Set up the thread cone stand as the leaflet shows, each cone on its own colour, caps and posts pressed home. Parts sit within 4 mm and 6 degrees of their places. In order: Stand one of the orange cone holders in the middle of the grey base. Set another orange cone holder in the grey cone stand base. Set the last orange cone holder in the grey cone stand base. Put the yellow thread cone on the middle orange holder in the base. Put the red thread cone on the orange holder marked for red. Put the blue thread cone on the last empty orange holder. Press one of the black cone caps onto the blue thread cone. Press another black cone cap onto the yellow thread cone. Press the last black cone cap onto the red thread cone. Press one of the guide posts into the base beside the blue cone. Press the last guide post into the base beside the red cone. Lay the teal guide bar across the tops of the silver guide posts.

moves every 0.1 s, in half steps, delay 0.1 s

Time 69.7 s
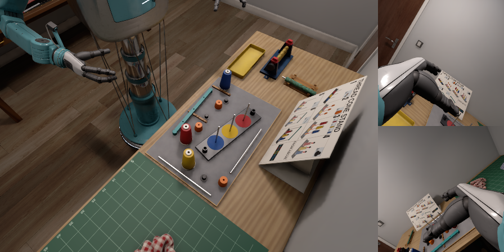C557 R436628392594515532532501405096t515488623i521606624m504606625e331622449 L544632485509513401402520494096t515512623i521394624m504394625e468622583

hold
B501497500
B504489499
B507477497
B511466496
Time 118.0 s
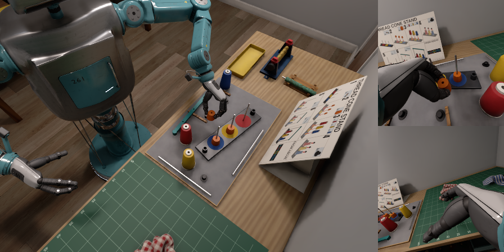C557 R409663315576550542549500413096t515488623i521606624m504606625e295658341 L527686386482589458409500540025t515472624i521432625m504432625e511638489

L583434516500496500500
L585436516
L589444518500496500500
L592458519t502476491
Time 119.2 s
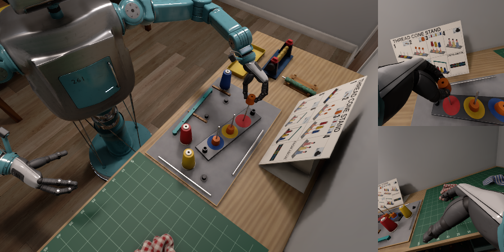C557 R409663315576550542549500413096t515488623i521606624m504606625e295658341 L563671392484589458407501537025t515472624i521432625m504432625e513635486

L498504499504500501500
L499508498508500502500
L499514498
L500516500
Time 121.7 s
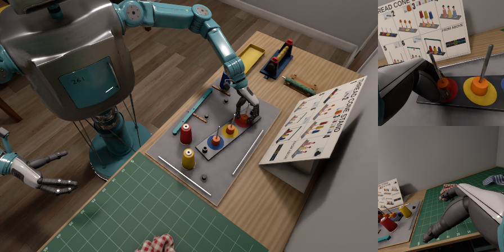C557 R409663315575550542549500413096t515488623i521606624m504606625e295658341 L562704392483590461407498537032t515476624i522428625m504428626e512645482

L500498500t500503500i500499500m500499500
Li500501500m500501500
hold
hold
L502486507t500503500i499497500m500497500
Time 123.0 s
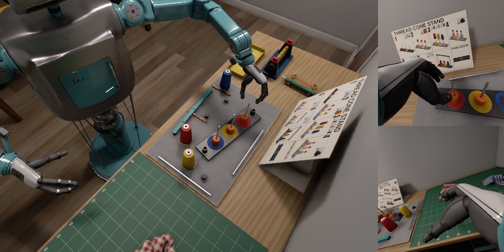C557 R409663315576550542549500413096t515488623i521606624m504606625e295658341 L564675397484590459406498534046t515484624i521423625m504422626e512633489

L430450446498494501500t500502500i500498500m500498499
L415480434498494501500t500502500i500498500
L411496428498494501500t500502500i500498500m500498500
L409504427498496501500t500502500i500498500m500498500e514538446
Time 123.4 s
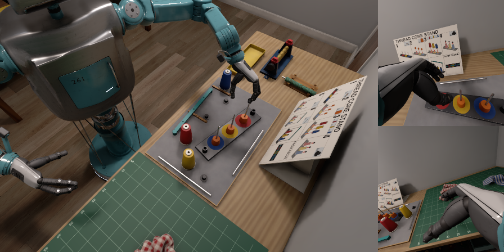C557 R409663315575550542549500413096t515488623i521606624m504606625e295658341 L549666386486589457404499529050t515486624i521420625m504420625e513634486

L409504427496496501500t500503500i500498500m500498500e513536441
L410504430496496499500i500498500m500498500e511542428
L408506429498496499500t500502500i500498500m500498500e508548417
L410510430498494501500t500502500i500498500
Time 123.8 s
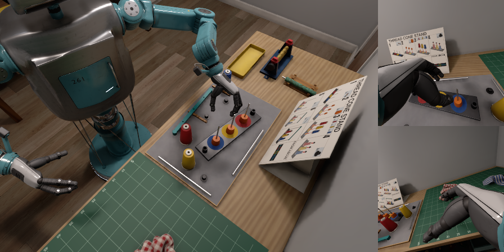C557 R409663315575550542549500413096t515488623i521606624m504606625e295658341 L528667370488588454403500526056t515489624i521418625m504418625e516645469

L412518431498494501500t500502500i500498500m500498500
L415534434498496501500t500502500
L420550437498496501500t500502500i500498500m500498500
L434554449498496501500
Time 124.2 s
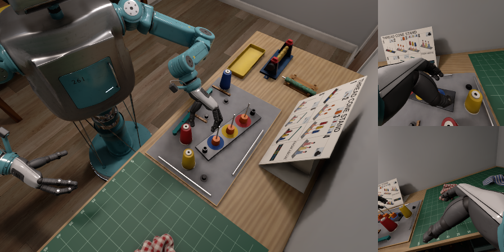C557 R409663315575550542549500413096t515488623i521606624m504606625e295658341 L512672357489587452403500522059t515490624i521416625m504416625e514653454

L450546463498496499500
L473528480e488514478
hold
hold
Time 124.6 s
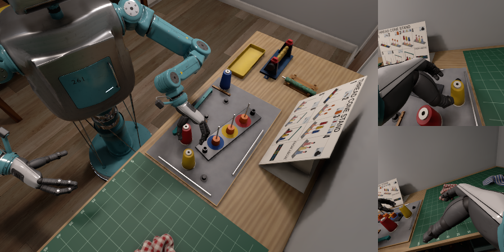C557 R409663314575550542549500413096t515488623i521606624m504606625e295658341 L503680350490587451402500520061t515491624i521415625m504415625e510660444

hold
hold
L497522482
L495542467t500499500
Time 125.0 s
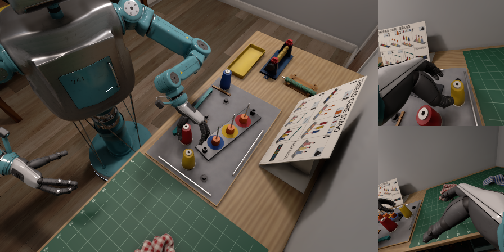C557 R409663315576550542549500413096t515488623i521606624m504606625e295658341 L503681349490587451402500520061t515491624i521415625m504415625e509661443

L493548460i500501500m500501500
L493542467t500496500i500503500m500503500
L495536476t500495500m501501500
L497528480t501486499i500508500m501504500
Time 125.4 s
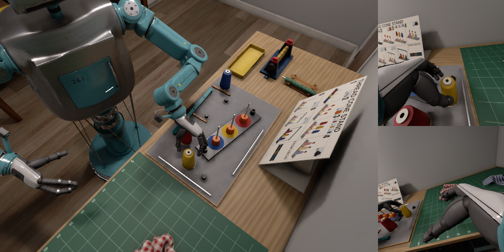C557 R409663315575550542549500413096t515488623i521606624m504606625e295658341 L502690343490587451402500520057t515489624i521417625m504417625e506664439

L497516489t500497500i500502500m500501500
Lt500503500m500501500
hold
Lt500498500i500503500m500503500
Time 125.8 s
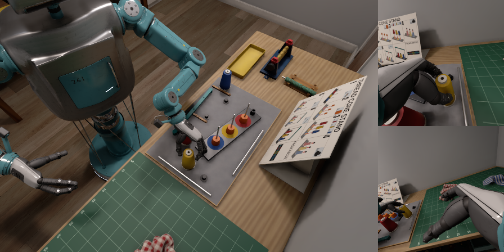C557 R409663315576550542549500413096t515488623i521606624m504606625e295658341 L501693341490587451402500520051t515485624i521420625m504418625e505666438

Lt500490500i500509500m500508500
Lt500488500i500512500m500512500
Lt500491500i500507500m500512500
Lt500497499i500504499m500500499
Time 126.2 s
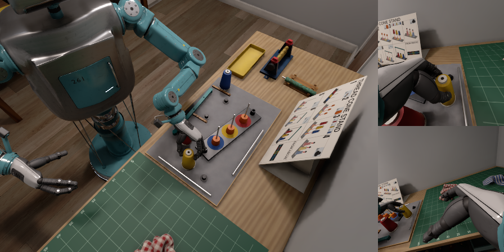C557 R409663315576550542549500413096t515488623i521606624m504606625e295658341 L501693341490587451402500520037t515479624i521427626m504427625e505666438

Lt501483496i499511497m500502498
Lt503470491i499518495m500505497
Li499518495m500507498
Lt503470491i499521494m500510498
Li499522494
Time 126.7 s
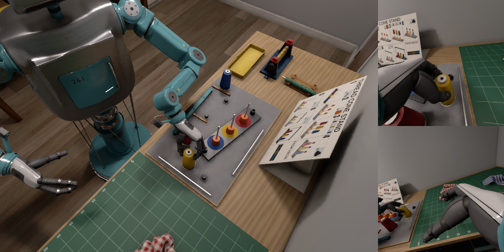C557 R409663315576550542549500413096t515488623i521606624m504606625e295658341 L501693341490587451402500520035t515477624i521428625m504427624e505666438

Lt503469490
Lt503468489i499523493m501510497
hold
Lt503467488
L502486501i499524493m500511497
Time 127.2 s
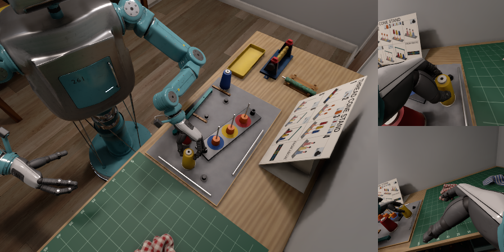C557 R409663315576550542549500413096t515488623i521606624m504606625e295658341 L501692341490587451402500520034t515477624i521428625m504428625e505666438

L505462504
L516434511500502500500e522468502
L528414525e532454513
L540404535500502500500
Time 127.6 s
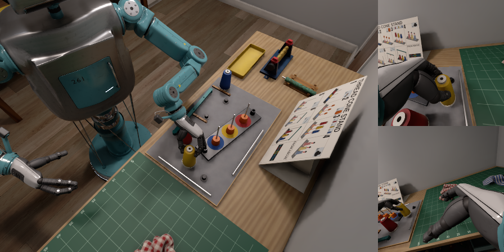C557 R409663315576550542549500413096t515488623i521606624m504606625e295658341 L503685342490587451402500521034t515477624i521428625m504427625e507663438

L547404539500502500500
L552410544500504500500
L559418548
L565428555500502500500
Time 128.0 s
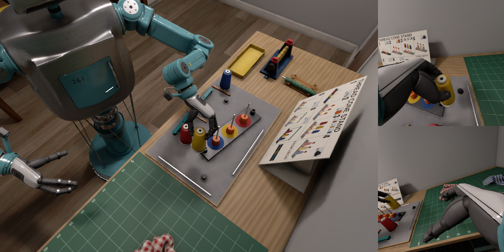C557 R409663315576550542549500413096t515488623i521606624m504606625e295658341 L512666350489587451403500522034t515477624i521428625m504427625e513653444

L570436560500502500500e519454564
L575442564500502500500
L577448566500502500500
L577472566500504500500
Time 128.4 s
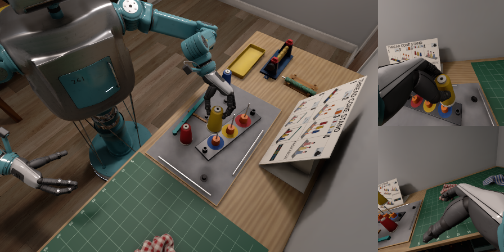C557 R409663315576550542549500413096t515488623i521606624m504606625e295658341 L526652362488587451403500524034t515477624i521428625m504427625e517644456

L577504564
L569530558500502500500
L554544545
L533538528
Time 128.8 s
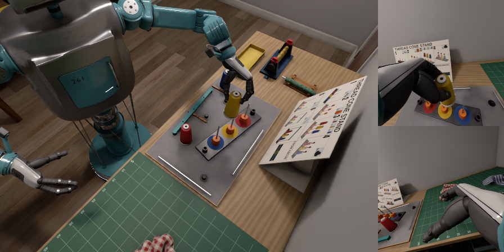C557 R409663315576550542549500413096t515488623i521606624m504606625e295658341 L542651375486586452404500526034t515477624i521428625m504427625e517640472

L513522512
hold
hold
hold
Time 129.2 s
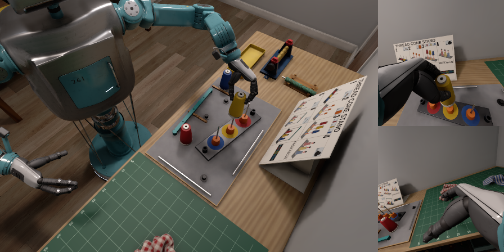C557 R409663315576550542549500413096t515488623i521606624m504606625e295658341 L546656379487586452404500526034t515477624i521428625m504427625e515639477

L501514498
L501534498502500499500
L500558500
L498572499
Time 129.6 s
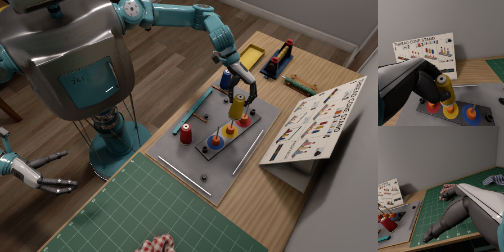C557 R409663315575550542549500413096t515488623i521606624m504606625e295658341 L546661378487587453404500526034t515477624i521428625m504427625e515640477

L500580500
L500580500e495510511
L500568500e496510507
L500552500
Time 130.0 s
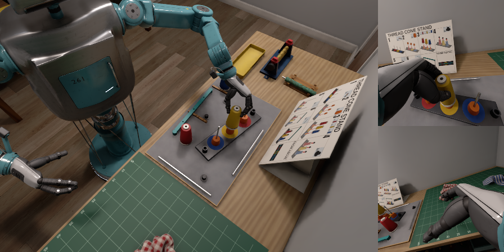C557 R409663315575550542549500413096t515488623i521606624m504606625e295658341 L546679378487587453404500526034t515477624i521428625m504427625e514644480

L500542500
L499536502
L500532500
L500530500
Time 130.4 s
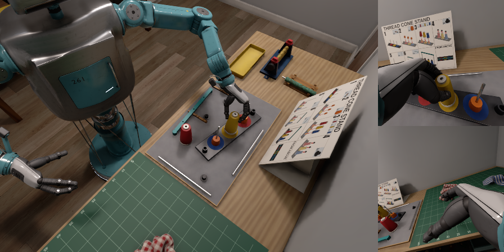C557 R409663315575550542549500413096t515488623i521606624m504606625e295658341 L546686379487587453404500526034t515477624i521428625m504427625e513646480

L500518500
hold
hold
L500502500t503475492i499518495m501508497
Lt501491498i500506499m500503499
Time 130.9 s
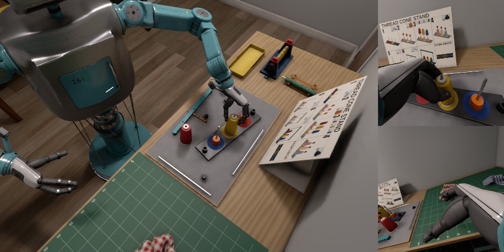C557 R409663315575550542549500413096t515488623i521606624m504606625e295658341 L546689378487587453404500526034t515477624i521428625m504427625e512647480

Lt500501500i500499500m500499500
Li500499500
Lt500501500i500498500m500498500
Lt500501500i500498500m500497500
Lt500503500i500496500m500496500
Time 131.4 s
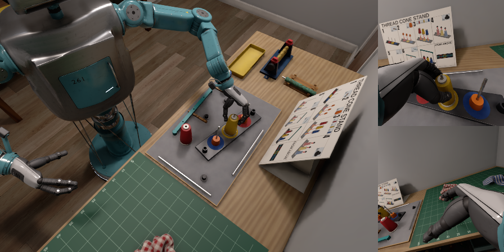C557 R409663315576550542549500413096t515488623i521606624m504606625e295658341 L546690378487587453404500526039t515480624i521425626m504425625e512647480

Li500497500
Lt500503500i500499500m500501500
Li500501500
Lt500501500
Lt500499500
Lt500499500i500501500
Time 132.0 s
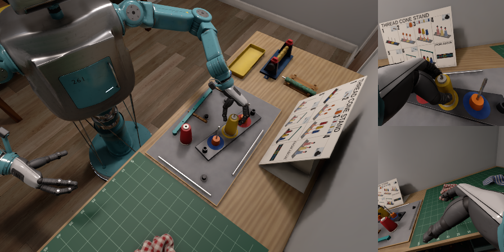C557 R409663315576550542549500413096t515488623i521606624m504606625e295658341 L546690378487587453404500526043t515483624i521424626m504424625e512647480

hold
L499494502t500502500i500498500m500497500
L502486507
L504474514t500504500i500496500m501496500
L505466518
L503452520500502500500m500498500
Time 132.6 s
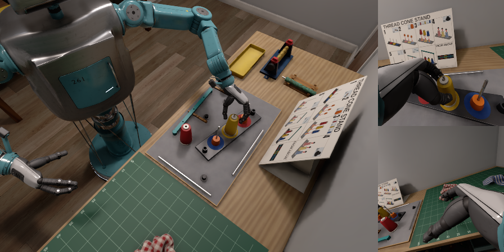C557 R409663315575550542549500413096t515488623i521606624m504606625e295658341 L547687380487587453404500526048t515485624i521421626m504421625e513646481

L496436515499506502500
L477432500502510501500t500502500i500498500m500498500
L451444475502516499500
L427470466502520499500t500502500i500498500m500498500
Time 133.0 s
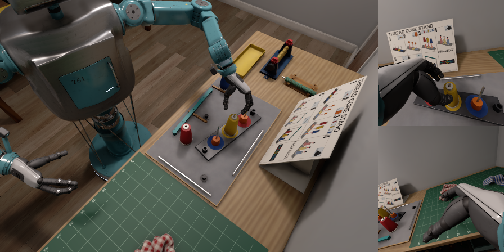C557 R409663315576550542549500413096t515488623i521606624m504606625e295658341 L545675382485587453405500530052t515487624i521419626m504419625e513639484

L411496478502520499500
L404514495502520501500t500502500i500498500m500498500
L401524504502520501500
L403528505502520501500t500502500i500498500m500498500
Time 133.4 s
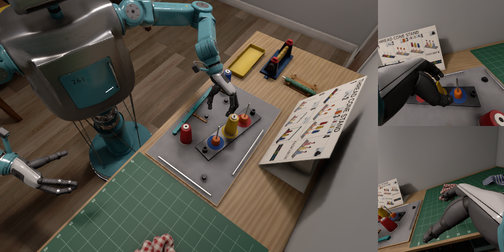C557 R409663315575550542549500413096t515488623i521606624m504606625e295658341 L528672378480588457410500543056t515489624i521417626m504417625e513641483

L405530504502520501500
L420526495502520501500t500502500
L449520483501516498500i500499500m500499500
L475514480500510500500
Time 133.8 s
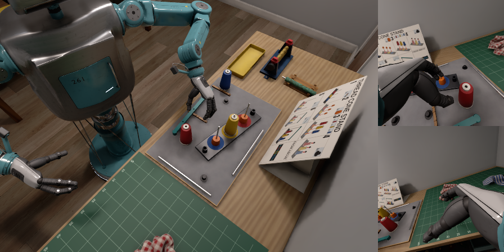C557 R409663315576550542549500413096t515488623i521606624m504606625e295658341 L508678379475589462417500555060t515491624i521416626m504416625e512643483

L491506489500506500500
hold
L502500501
hold
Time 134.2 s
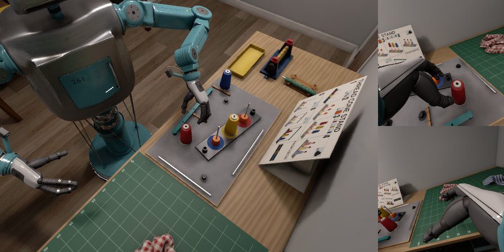C557 R409663315575550542549500413096t515488623i521606624m504606625e295658341 L505680377473589463420500560061t515491624i521415626m504415625e513646481

hold
hold
L489520486e501514484
L479540471t500499500
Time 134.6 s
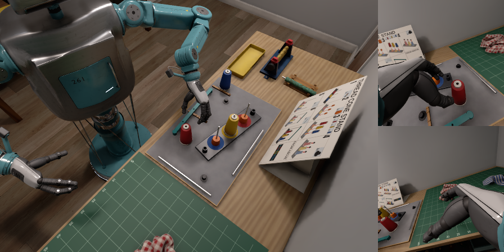C557 R409663315575550542549500413096t515488623i521606624m504606625e295658341 L504681376473589463420500560061t515491624i521415626m504415625e513647480

L477548466501498502500t501495500i500502500m500501500
L479544473t500497500m500502500
L483536480t501495500i500503500
L488528484t501485498i499510499m500506499
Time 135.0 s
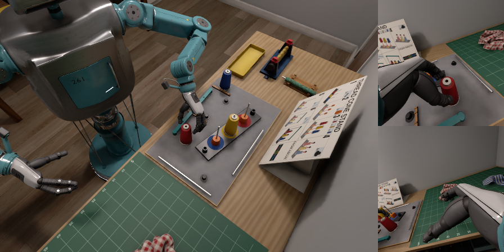C557 R409663315575550542549500413096t515488623i521606624m504606625e295658341 L500690370472589463419499559056t515488624i521417626m504416625e511655473

L495516490t500499500i500501500m500501500
L499506498t500504501i500499500m500501501
Lt499508501
Lt500498500i500504500m500502500
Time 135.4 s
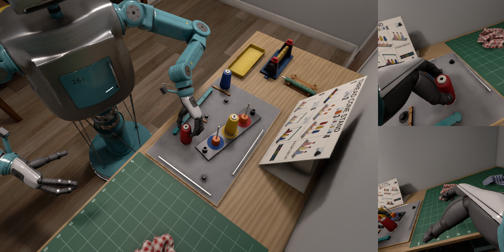C557 R409663315575550542549500413096t515488623i521606624m504606625e295658341 L499692369472589463419499559053t515487625i521419625m504418625e511657472

L500500500t500490500i500510500m500508500
Lt500488500i500512500m500512500
Lt500490500i500506500m500512500
Lt500501500i500500499m500505500
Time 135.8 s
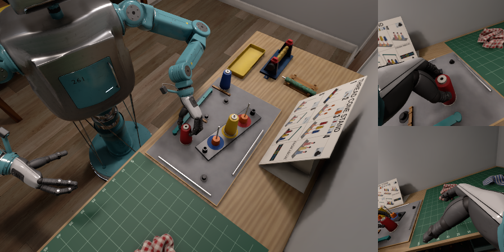C557 R409663315575550542549500413096t515488623i521606624m504606625e295658341 L499692369472589463419499559037t515480625i521427626m504428626e511657472

Lt501487497i499509498m500502499
Lt502474493i499517496m500506497
Lt502473492
Lt502474492i500518495m500508497
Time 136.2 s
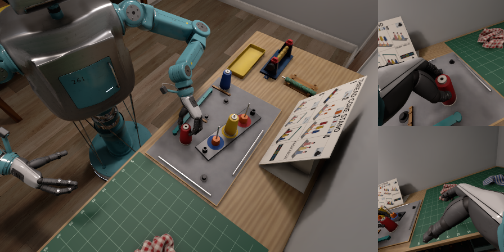C557 R409663315576550542549500413096t515488623i521606624m504606625e295658341 L499692369472589463419499559035t515478625i521428625m504428625e511657472

Lt502474492
Lt502474492i499519495m501509497
Lt502473492i499519495
Lt502472491i499520494
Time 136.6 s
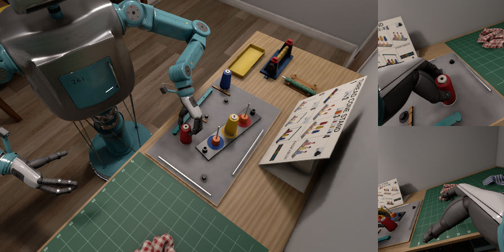C557 R409663315576550542549500413096t515488623i521606624m504606625e295658341 L499692369472589463419499559034t515478624i522428625m504428625e511657472

Lt502471491m500509497
L502488501t503470490i498521494m500510497
L506466502500498500500
L522444509498492499500t503469490i499522494
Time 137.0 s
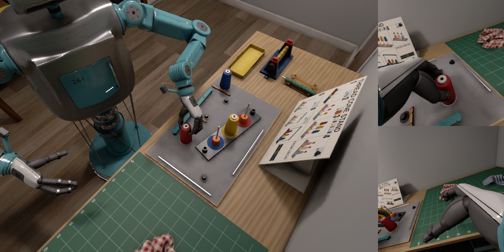C557 R409663315575550542549500413096t515488623i521606624m504606625e295658341 L499691369472589463419499559034t515478624i521429625m504428625e511657472

L547436518500484500500
L565432527500476500500t504465487i499525492m501512496
L575434530500474500500t504466487i498524492
L576434531501474498500t504467489i498523493m501511497
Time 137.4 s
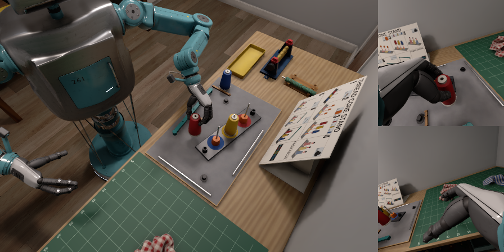C557 R409663315576550542549500413096t515488623i521606624m504606625e295658341 L510678373478589460412499548034t515477624i522429626m504428625e513650474

L575434530501472498500t504468489
L575434530500472500500
L575434530500474500500t504469490i499522494m500510497
L575434530500474500500t503470491i499521494
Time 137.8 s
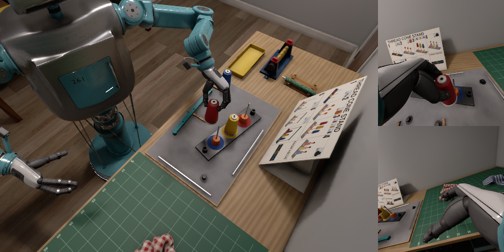C557 R409663315576550542549500413096t515488623i521606624m504606625e295658341 L526664379486589456405499530034t515478624i521429626m504429625e514643478

L575434530500472500500t503471491
L576438531500472500500t503472491i499520494m501509497e506478493
L580446532501470498500t503473491e507480492
L584472533501470498500t503473492
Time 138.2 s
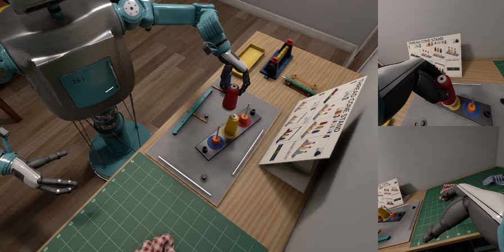C557 R409663315576550542549500413096t515488623i521606624m504606625e295658341 L545649386496589454400499507034t515478624i521428626m504429625e516637477

L584510533500468500500t503472491
L573536530500472500500t503470491i499521494
L556544523501478498500
L535532514501486498500m501510497
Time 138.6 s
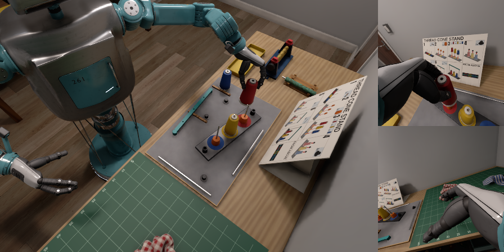C557 R410663315575550542549500413096t515488623i521606624m504606625e295658341 L560654392505589454401499488034t515478624i521429626m504429625e516638477

L517516507
L504504501
hold
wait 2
L500514500
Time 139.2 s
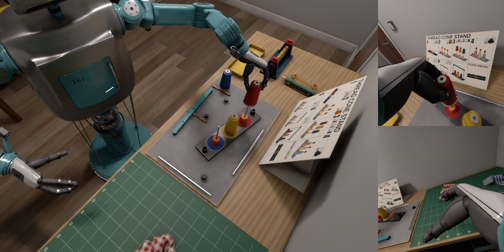C557 R409663315575550542549500413096t515488623i521606624m504606625e295658341 L562656393506589455401500485034t515478624i521429626m504429625e515638478

L500534500
L500558500
L500572500
L498580499
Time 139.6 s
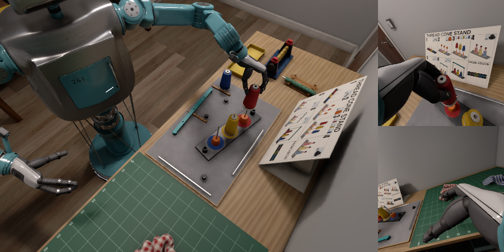C557 R409663315575550542549500413096t515488623i521606624m504606625e295658341 L562663393507589455401500485034t515478624i521429626m504429625e515639479

L500580500
L500568500
L499554502
L499542502
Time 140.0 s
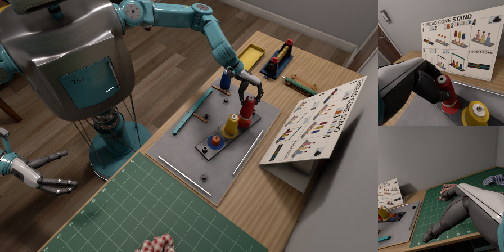C557 R409663315575550542549500413096t515488623i521606624m504606625e295658341 L562679392506589455401500485034t515478624i521429626m504429625e513643481

L500536500
L500532500
L498530499
L500518500
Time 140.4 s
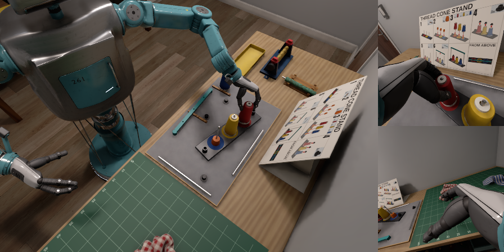C557 R409663315575550542549500413096t515488623i521606624m504606625e295658341 L562687393506589455401500485034t515478624i521429626m504429625e513645481

L500506500500498500500
hold
hold
hold
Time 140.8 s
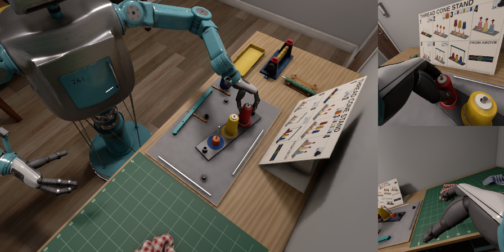C557 R409663315576550542549500413096t515488623i521606624m504606625e295658341 L562689393507589455401500485034t515478624i521429626m504429625e512646481

Lt501485497i500510498m500505499
Lt499500500i500501500m500501500
Lt500501500i500499500m500499500
Lt500501500i500498500m500498500
Lt500501500i500498500m500497500
Lt500502500i500497500m500497500
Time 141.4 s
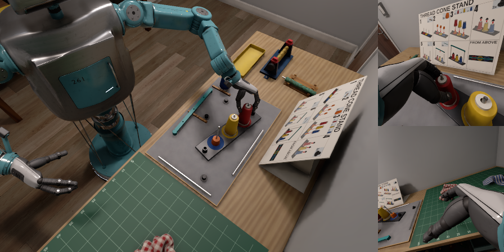C557 R409663315576550542549500413096t515488623i521606624m504606625e295658341 L562689393507589455401500485039t515481625i521426626m504426626e512647481

Lt500503500i499497500m500497500
Li500499500m500499500
Lt500501500
Lt500499500
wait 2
L501492504t500502500i500498500m500498500
L499482510
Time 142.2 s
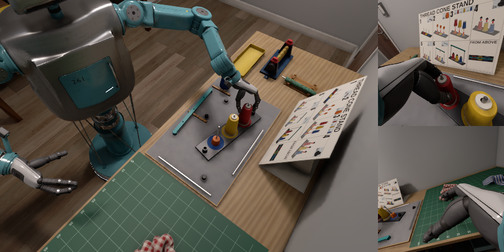C557 R409663315575550542549500413096t515488623i521606624m504606625e295658341 L562689393507589455401500485043t515482625i521424626m504424626e512647481

L498470514t500504500i500496500m500496500
L496464520500502500500
L495450532500508500500
L495444544500514500500
